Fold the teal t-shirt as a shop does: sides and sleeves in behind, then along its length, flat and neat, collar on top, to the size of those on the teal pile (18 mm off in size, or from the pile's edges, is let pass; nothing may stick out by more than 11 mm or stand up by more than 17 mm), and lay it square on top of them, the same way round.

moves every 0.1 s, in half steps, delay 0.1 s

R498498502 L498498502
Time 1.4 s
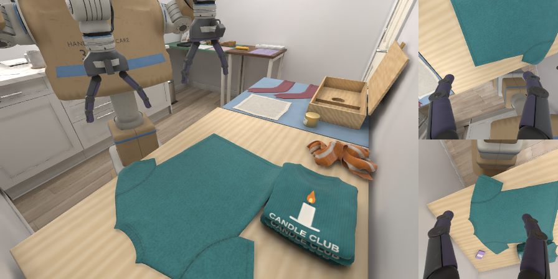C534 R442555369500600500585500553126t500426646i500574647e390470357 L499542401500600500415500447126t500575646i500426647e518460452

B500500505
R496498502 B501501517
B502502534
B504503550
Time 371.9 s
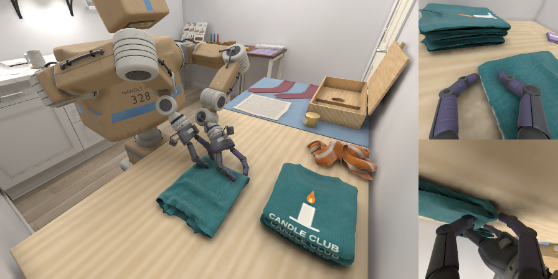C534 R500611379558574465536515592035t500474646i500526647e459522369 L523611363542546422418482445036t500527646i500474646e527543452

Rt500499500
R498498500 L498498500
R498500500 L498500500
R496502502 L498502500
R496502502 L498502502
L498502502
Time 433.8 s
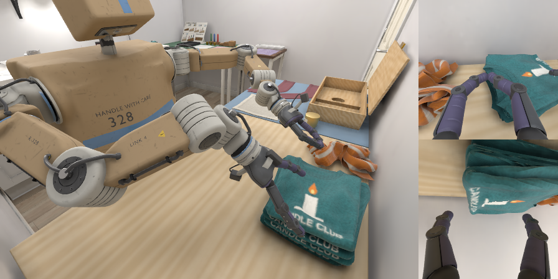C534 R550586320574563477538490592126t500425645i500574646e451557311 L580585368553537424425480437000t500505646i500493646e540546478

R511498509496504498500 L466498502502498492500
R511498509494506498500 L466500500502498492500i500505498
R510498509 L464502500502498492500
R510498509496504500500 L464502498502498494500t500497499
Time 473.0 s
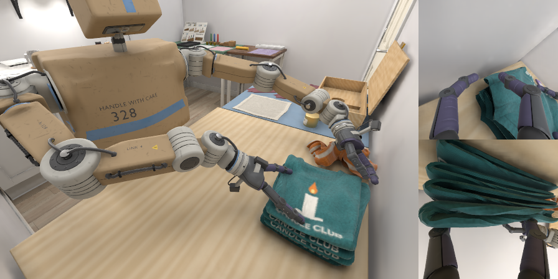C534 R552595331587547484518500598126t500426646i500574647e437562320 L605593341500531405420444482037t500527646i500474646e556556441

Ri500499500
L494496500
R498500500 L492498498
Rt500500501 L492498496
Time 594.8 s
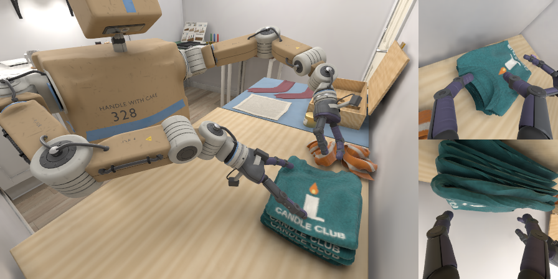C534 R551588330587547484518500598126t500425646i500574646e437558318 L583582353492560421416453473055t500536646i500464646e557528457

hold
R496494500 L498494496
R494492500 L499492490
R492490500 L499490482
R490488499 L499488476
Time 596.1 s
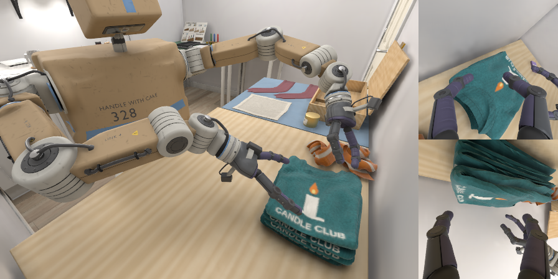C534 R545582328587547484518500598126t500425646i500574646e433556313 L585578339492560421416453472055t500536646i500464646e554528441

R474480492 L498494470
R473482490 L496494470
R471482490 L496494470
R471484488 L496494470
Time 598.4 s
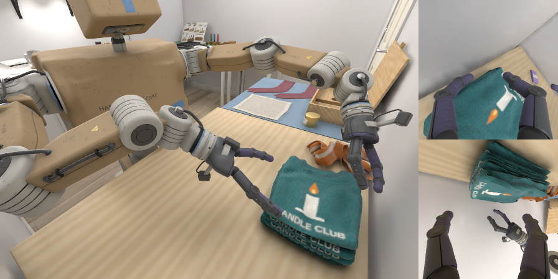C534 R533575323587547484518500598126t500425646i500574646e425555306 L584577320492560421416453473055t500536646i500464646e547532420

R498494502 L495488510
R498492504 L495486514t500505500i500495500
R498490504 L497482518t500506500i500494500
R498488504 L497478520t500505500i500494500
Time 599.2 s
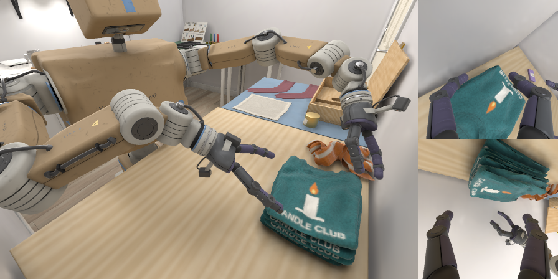C534 R533573324587547484518500598126t500425646i500574646e426553307 L585571327492560421416453472079t500548646i500453647e550526429

R498486504 L498476536t500507500i500492500
R498486506 L496476538t500504500i500496500
R498486506 L496480540t500507500i500492500
R498484504 L496482540t500503500i500496500
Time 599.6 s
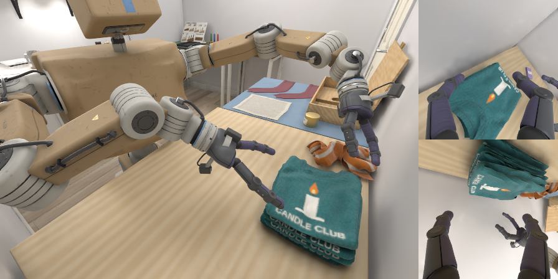C534 R534571325587547484518500598126t500425646i500574646e427552307 L585566334492560421416453472093t500555646i500446647e552522438

R498486504 L495482542t500508500i500491500
R498486504 L495482542t500504500i500496500
R498486506 L495484542t500509500i500491500
R498484506 L495486542t500504500i500496500
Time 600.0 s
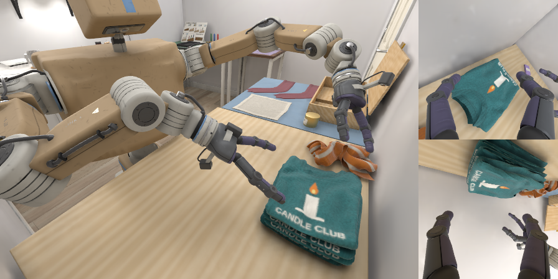C534 R534568325587547484518500598126t500425646i500574646e428550308 L585563343492560421416453472109t500563646i500438647e553520447

R498486504 L495488542t500507500i500492500
R498488504 L496490540t500503500i500497500
R498490504 L496490536t500506500i500494500
R498490504 L494492532
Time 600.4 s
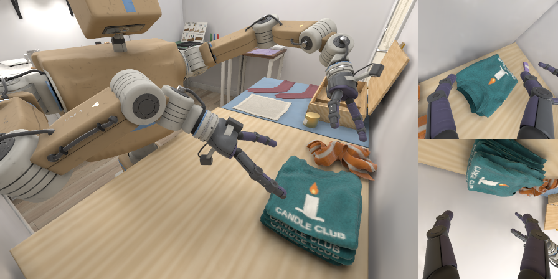C534 R534566326587547484518500598126t500425646i500574646e429549308 L585562351492560421416453472124t500571646i500430647e554519455

R496490502 L494492528t500503500
R496490502 L495496524
L495496516
L495496510
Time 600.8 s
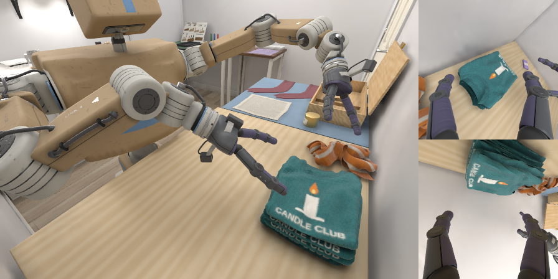C534 R534565327587547484518500598126t500425646i500574646e429548309 L585561357492560421416453472126t500575646i500426647e553518460

R496496502 L496496506
hold
hold
hold
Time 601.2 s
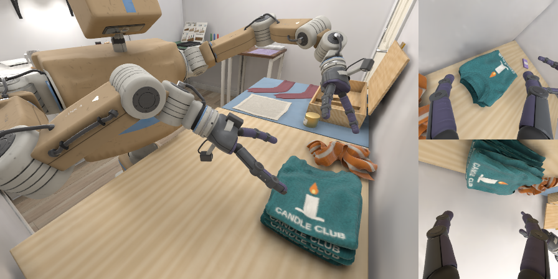C534 R534565327587547484518500598126t500425646i500574646e430548309 L585561358492560421416453472126t500575646i500426647e553518461

hold
hold
L498496498
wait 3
B499500500
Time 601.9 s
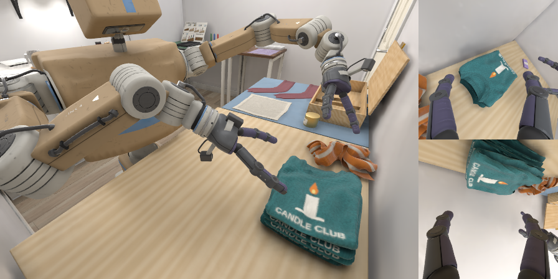C534 R534565327587547484518500598126t500425646i500574646e430548309 L585561357492560421416453472126t500575646i500426647e553518460

B491500500
B476500500
B461500500
B450500500
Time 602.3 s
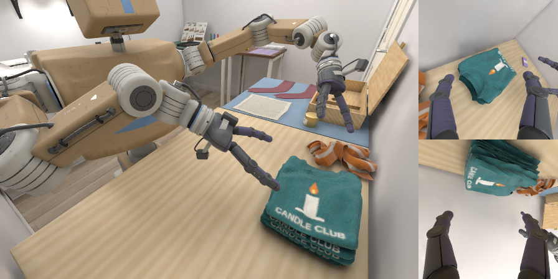C534 R529565333587547484518500598126t500425646i500574646e424548315 L579561363492561421416453472126t500575646i500426647e547518468

R494494504 L494494504 B447500500
B452500500
B463500500
B479500500
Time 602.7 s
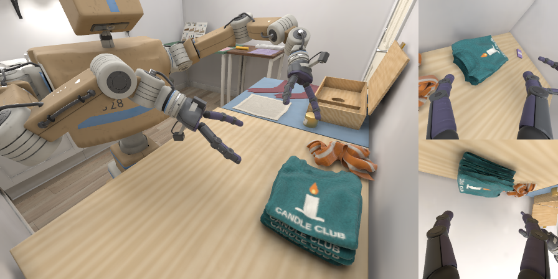C534 R515564348587547484518500598126t500425646i500574646e411548330 L565560379492560421416453473126t500575646i500426647e534518481

hold
hold
R498498500
hold
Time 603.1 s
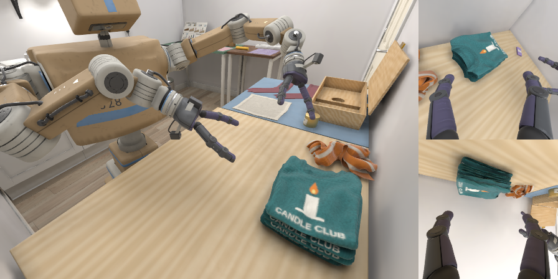C534 R515565348587548484518500598126t500425646i500574646e409548331 L565561379492561421416453472126t500575646i500426647e533518482

hold
hold
hold
hold
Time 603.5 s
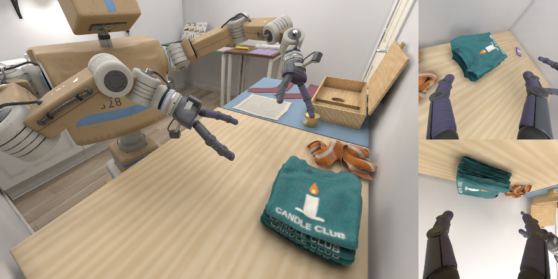C534 R514565349587547484518500598126t500425646i500574646e409548331 L565561380492560421416453472126t500575646i500426647e533518482

hold
hold
hold
hold
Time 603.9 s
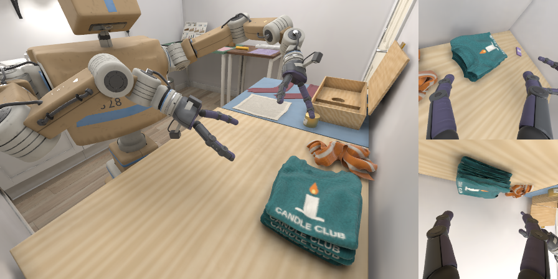C534 R514565349587547484518500598126t500425646i500574646e409548331 L565561380492560421416453472126t500575646i500426647e533518482

hold
hold
hold
hold
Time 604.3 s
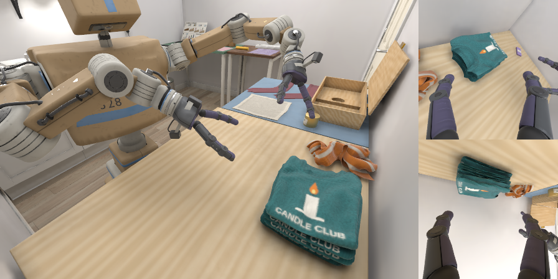C534 R514565349587547484518500598126t500425646i500574646e409548331 L565561379492560421416453472126t500575646i500426647e533518482

done
